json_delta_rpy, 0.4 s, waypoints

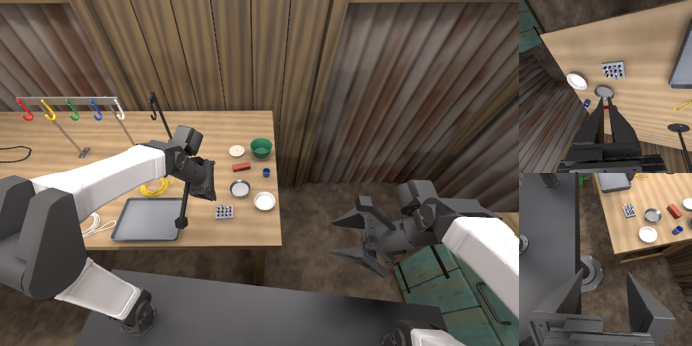R 260 -149 217, 5 63 -78, 98 -17 -7, 75. L 377 189 147, 36 -27 -90, 1 96 -28, 8. Camera 30 8 721, 63 7 -78, 10 -99 0

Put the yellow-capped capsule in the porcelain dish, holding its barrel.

{"right": {"position": {"x": -0.1, "y": 0.0, "z": 0.0}}, "left": {"position": {"x": 31.9, "y": -14.6, "z": -45.7}, "rotation": {"roll": 11.2, "pitch": -5.3, "yaw": -35.0}}}
